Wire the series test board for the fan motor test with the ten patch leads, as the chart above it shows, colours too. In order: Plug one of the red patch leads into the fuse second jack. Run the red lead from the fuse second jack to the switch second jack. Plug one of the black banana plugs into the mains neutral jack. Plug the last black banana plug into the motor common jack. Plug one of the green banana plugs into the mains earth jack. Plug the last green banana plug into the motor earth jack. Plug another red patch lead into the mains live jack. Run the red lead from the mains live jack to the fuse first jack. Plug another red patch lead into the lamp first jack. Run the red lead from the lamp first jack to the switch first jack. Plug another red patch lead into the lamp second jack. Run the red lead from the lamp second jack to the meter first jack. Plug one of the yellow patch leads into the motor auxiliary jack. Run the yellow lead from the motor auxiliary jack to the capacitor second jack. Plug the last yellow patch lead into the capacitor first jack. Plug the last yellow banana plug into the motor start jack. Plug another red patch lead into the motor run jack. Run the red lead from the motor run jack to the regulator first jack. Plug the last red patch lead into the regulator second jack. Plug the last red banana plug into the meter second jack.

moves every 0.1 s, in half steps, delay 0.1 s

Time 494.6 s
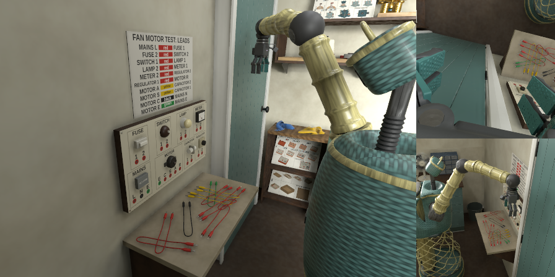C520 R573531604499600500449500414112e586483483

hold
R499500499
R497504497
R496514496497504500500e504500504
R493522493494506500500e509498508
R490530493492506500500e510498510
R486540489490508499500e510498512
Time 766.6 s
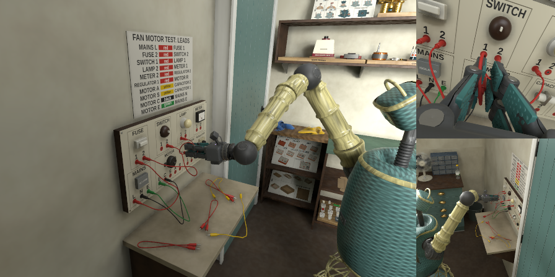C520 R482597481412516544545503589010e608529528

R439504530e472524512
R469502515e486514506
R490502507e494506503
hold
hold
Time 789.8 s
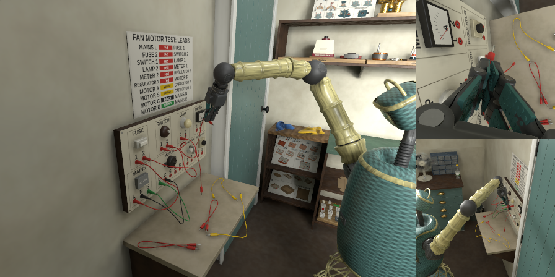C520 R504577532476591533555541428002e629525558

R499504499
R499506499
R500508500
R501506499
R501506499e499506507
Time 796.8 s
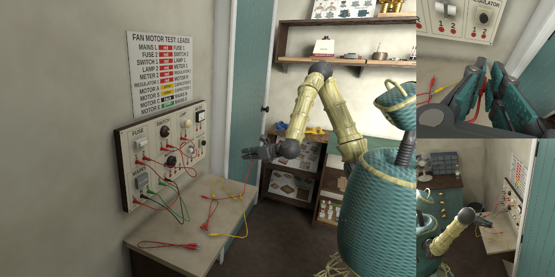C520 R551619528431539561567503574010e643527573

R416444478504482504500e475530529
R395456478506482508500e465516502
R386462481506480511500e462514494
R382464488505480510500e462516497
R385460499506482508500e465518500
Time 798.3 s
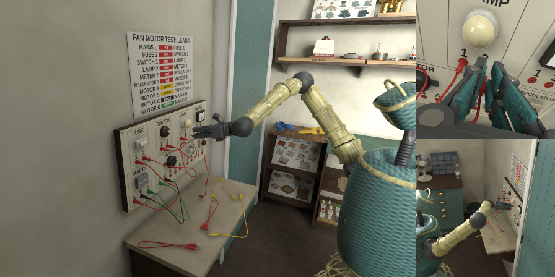C520 R490596530414527543545503589010e625541580

hold
hold
R486506500500498500500
R475510501501494501500
R479508502
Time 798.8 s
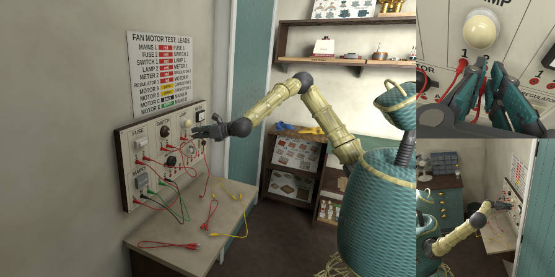C520 R488597530414527542545502589010e624541579

R489502503
R493496502
R489498503e493508504
R487500505
R489500506
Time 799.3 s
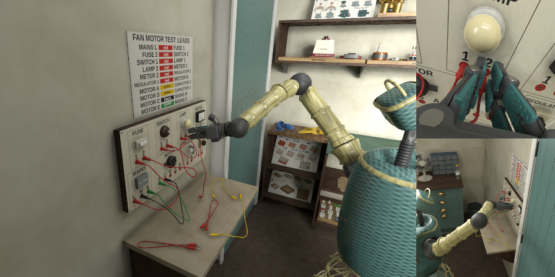C520 R485598531413527541543502590010e622543580

R492500503
hold
hold
hold
hold
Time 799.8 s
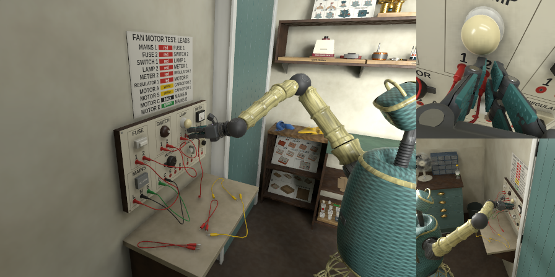C520 R484598532413527541543502590010e622543580

hold
hold
hold
R499500499503500511500
R499502499508500521500
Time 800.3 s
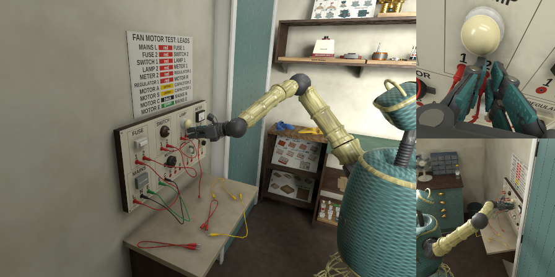C520 R484598532413527541543502590010e622543580

R497502497512500525500
R497500497512500525500
R493500499
R489500503e490510505
R483498506500498503500e492512506
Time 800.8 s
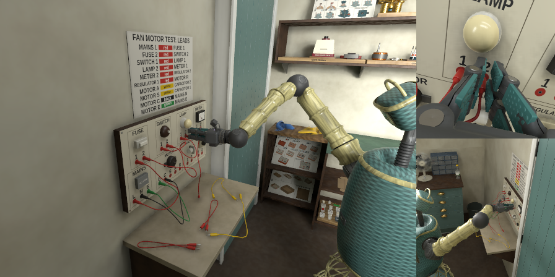C520 R484598532410508544544502590010e618544578

R476498508e492510503
R475500509e489508500
R478502506e489508500
R475502509e489510500
R471502511e489510500
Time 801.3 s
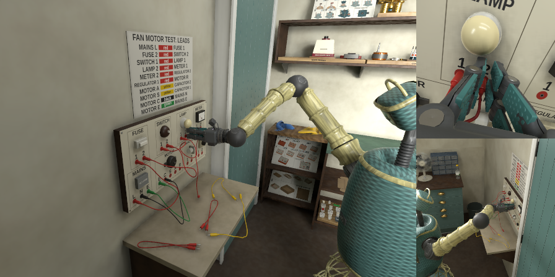C520 R482598533410509543544503590010e617545579

Re489510500
R478502506
R490502502
R498502496502498504513
R501502496
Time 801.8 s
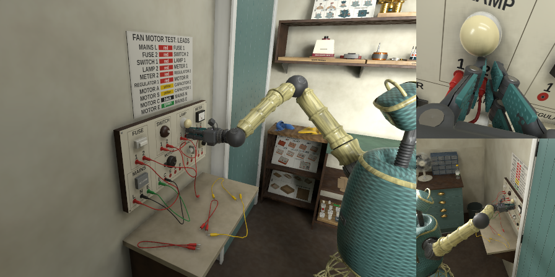C520 R482598533410508543544503590010e617545579

hold
hold
hold
hold
hold
hold
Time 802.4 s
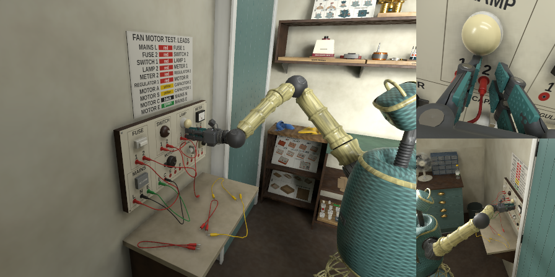C520 R482598533410507543543503590024e617545579

hold
R500498497
hold
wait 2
R521500489e507498504
R546498477e516490504
